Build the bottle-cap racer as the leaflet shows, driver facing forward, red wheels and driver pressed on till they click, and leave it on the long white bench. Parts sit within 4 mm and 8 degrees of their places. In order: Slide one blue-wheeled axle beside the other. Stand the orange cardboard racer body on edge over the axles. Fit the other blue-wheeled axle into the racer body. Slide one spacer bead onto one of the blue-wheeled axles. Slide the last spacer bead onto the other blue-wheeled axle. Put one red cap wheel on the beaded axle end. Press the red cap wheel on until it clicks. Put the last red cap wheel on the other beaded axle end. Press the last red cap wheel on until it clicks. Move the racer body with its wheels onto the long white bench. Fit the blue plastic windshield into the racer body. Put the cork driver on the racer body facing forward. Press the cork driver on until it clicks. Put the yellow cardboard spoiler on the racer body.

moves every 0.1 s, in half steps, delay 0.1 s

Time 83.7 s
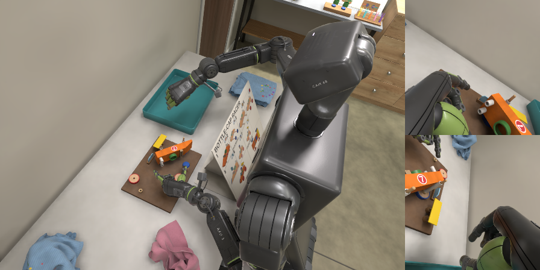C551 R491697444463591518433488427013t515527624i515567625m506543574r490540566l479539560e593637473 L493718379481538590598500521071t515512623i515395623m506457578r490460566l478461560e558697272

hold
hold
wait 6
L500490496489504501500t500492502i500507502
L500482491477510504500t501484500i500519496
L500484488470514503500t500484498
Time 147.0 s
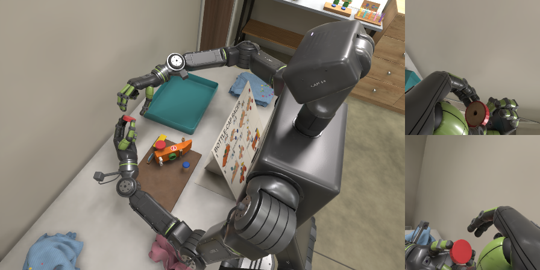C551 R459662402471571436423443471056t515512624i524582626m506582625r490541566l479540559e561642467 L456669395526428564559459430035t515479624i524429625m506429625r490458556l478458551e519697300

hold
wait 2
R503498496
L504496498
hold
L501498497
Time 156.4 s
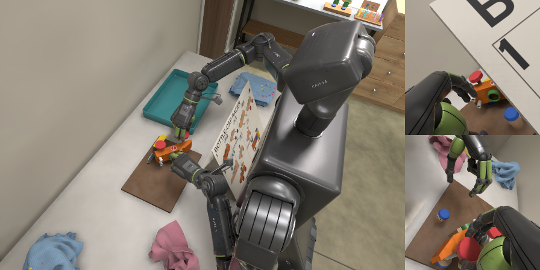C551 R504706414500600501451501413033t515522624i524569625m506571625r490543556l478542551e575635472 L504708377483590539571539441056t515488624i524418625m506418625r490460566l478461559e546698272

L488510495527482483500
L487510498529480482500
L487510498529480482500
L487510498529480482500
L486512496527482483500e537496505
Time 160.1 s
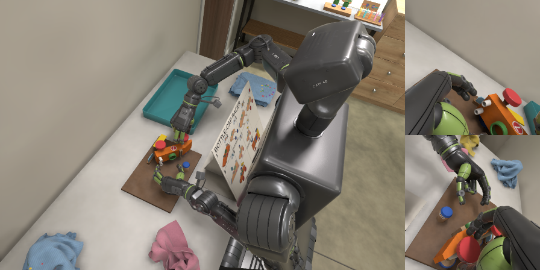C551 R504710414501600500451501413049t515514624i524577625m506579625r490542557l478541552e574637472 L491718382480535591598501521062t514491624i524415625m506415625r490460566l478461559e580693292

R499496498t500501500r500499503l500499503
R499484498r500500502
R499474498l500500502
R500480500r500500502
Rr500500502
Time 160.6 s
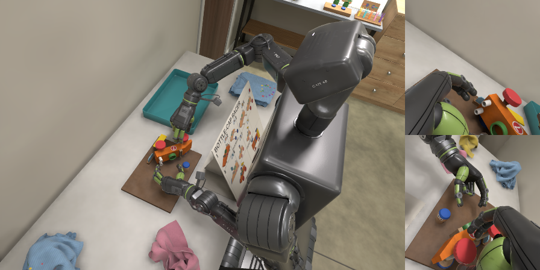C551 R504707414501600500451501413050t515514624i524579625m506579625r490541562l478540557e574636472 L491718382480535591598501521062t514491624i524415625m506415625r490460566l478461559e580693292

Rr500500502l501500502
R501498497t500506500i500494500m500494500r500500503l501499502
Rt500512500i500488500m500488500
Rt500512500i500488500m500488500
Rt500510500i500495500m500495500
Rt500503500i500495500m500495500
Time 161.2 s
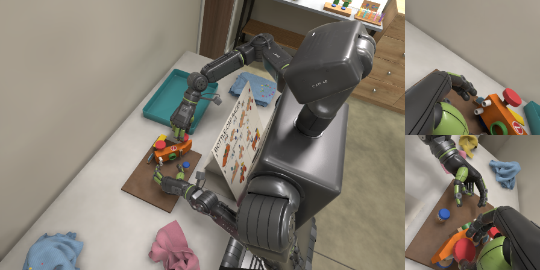C551 R504707414501600500451501413030t515524624i524569626m506569625r490541566l479539559e574636472 L491718382480535591598501521062t514491624i524415625m506415625r490460566l478461559e580693292

Rt500503500
Rt500503499i500497499m500497499r500500499
Rt501514496i499493498m500493497r500500497l500501498
R501500497t500501500i501500500m500499500r500499500l500501500
R501508497i500501501m500501501r500500501l500500501
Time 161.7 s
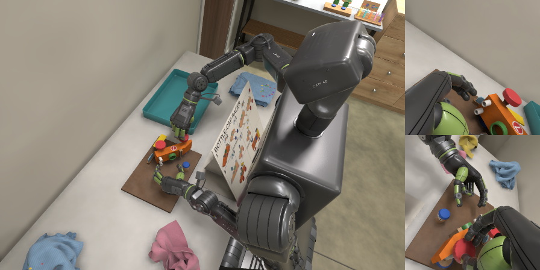C551 R504707414501600500451501413011t516535622i523561624m506562624r490541565l479539558e574636472 L491718382480535591598501521062t514491624i524415625m506415625r490460566l478461559e580693292

R501516497
R499520498
R500528500t500497501i500502501m500502501
R503528501t500496501i500503501
R504526503i501504501m500503501
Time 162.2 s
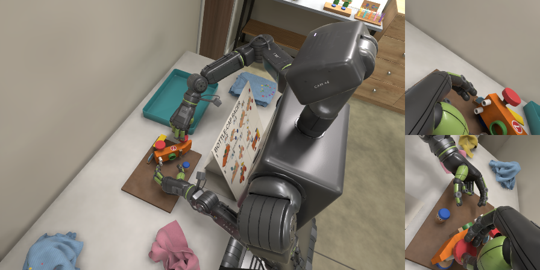C551 R503708414500600500451500413016t515531624i523561625m506562625r490540566l478539560e574637472 L491718381480535592598501521062t514491624i524415625m506415625r490460566l478461559e580693292

R501518502t499496501i501505501
R501508502m500504501
R503498501t499495502i501506502m500504502
R503492501
R502492499i500504501
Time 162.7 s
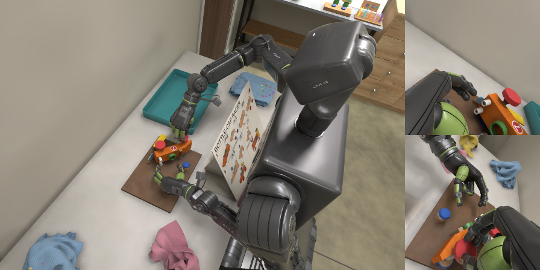C551 R504707414501600500451501413023t515528625i524565626m506566626r490540566l478539560e574636472 L491718382480535591598501521062t514491624i524415625m506415625r490460566l478461559e580693292

Rt500496499i500505499m500506500
Rt501488499i499513499m500513499
Ri500511499
hold
Rt500497500
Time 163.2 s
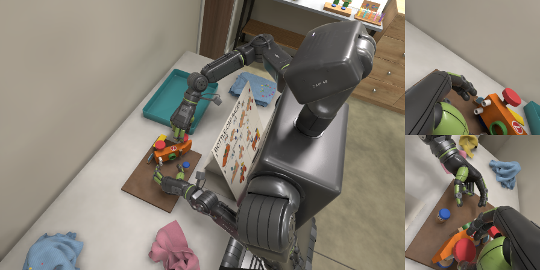C551 R504707414501600500451501413045t515517625i524577626m506577626r490540566l478539560e574636472 L491718381480535591598501521062t514491624i524415625m506415625r490460566l478461559e580693292

hold
R501500497
R501512497
R500524496
R498518496
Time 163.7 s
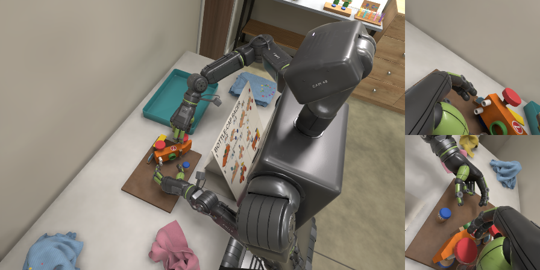C551 R504709414501600500451501413050t515514625i524579625m506580625r490540566l478539560e574637472 L491718381480535591598501521062t514491624i524415625m506415625r490460566l478461559e580693292

R501506497
hold
Rt500506500i500495500m500495500
hold
Rt500506500i500495500m500495500
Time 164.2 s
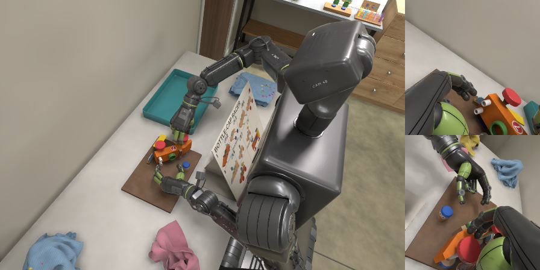C551 R504711414501600500451501413042t515518625i524576625m506576625r490540566l478539560e574638472 L491718381480535591598501521062t514491624i524415625m506415625r490460566l478461559e580693292

Rt500505500i500495500m500495500
Rt500504500i500495500m500495500
Rt500499500i500495500m500499500
Rt500502499i499500500m500499499
Rt501516497i499495499m500493498r500500498l501500498
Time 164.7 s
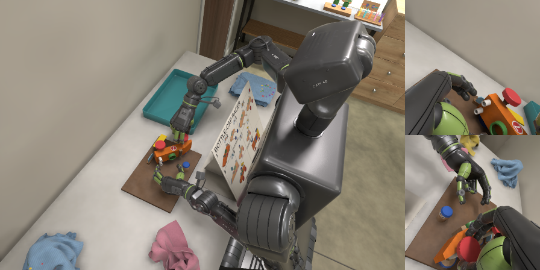C551 R504711414501600500451501413038t515519625i524571625m506573626r490540566l478539560e574638472 L491718381480535591598501521062t514491624i524415625m506415625r490460566l478461559e580693292

Rt502529492i498489497m500487496r500500497l501500497
hold
Ri499487497m500486496r500500497l501500497
R499494498t502526492r500500497
R499490498m499486495l501500498
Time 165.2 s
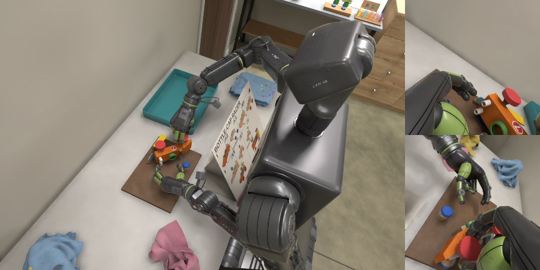C551 R504711414501600500451501413034t515523624i524571625m506573625r490540562l479539556e574638472 L491718382480535591598501521062t514491624i524415625m506415625r490460566l478461559e580693292

R501490497r500500497l500500498
hold
Rr500501497l500500498
hold
Rr500501498l500501498
R501504497
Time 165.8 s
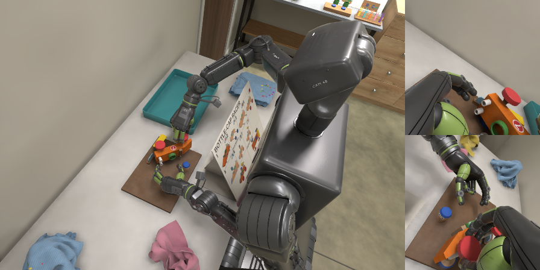C551 R504710414501600500451501413034t515523624i524571625m505572625r490541558l479539553e574638472 L491718382480535591598501521062t514491624i524415625m506415625r490460566l478461559e580693292

R501508497t501519495i498490498m500489497
Rt500507499i499497499m500496499l500500501
Rt500499500i500501500m500501500r500500501l500499501
Rt500497500i501503500m500503500
Rt500496500i501505500m500505500
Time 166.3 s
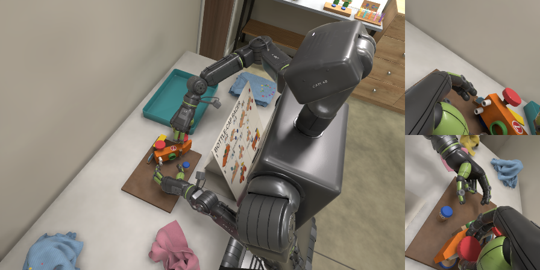C551 R504711414501600500451501413036t515521625i524571625m505573625r490541557l478540552e574638472 L491718382480535591598501521062t514491624i524415625m506415625r490460566l478461559e580693292

Rt500490500i500510500m500511500r500499504l500500503
Rt500492500i499508500m501507500
Rt500495500m501503500l501500502
Rt500499500r500500502l501500502
Rr500500502
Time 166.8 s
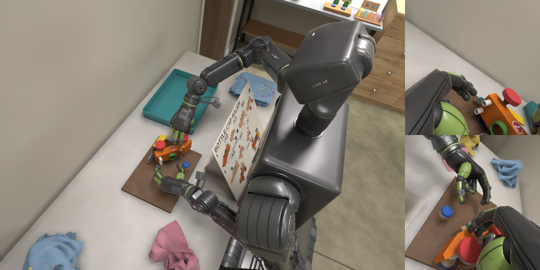C551 R504711414501600500451501413055t515512625i524582625m506582625r490540562l479539556e574638472 L491718382480535591598501521062t514491624i524415625m506415625r490460566l478461559e580693292

Rr500500502l500500502 Le493502492
Rr500500502l500500502 Le487506484
Rr500500502e496494500 Le479508479
Rl500500502 Le475508475
Rr500500501 Le470508471
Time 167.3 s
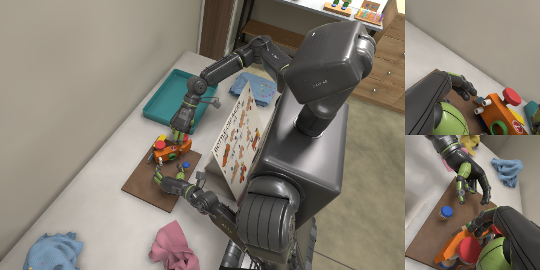C551 R504711414501600500451501413055t515512625i524582625m506582625r490540565l479539559e573637472 L491718382480535591598501521062t514491624i524415625m506415625r490460566l478461559e576695287

L499498498e464510467
Le455510463
Le446510459
Le435510456
L499498498e423506456
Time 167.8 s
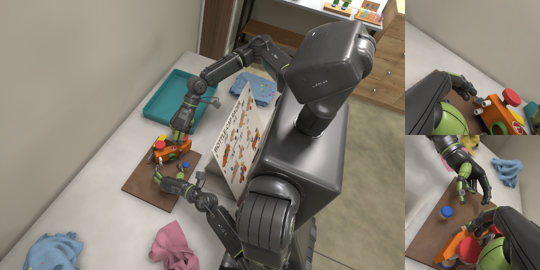C551 R504711414501600500451501413055t515512625i524582625m506582626r490540566l478539560e573637472 L491719382481536591598501521062t514491624i524415625m506415625r490460566l478461559e567697280

L499496498503500501500e415502458
R500486500 L496504505e432502480
R499466503501500502500 L493514516e464506509
R496460514506496511500 L489518526
R491474530512492521500 L487520530
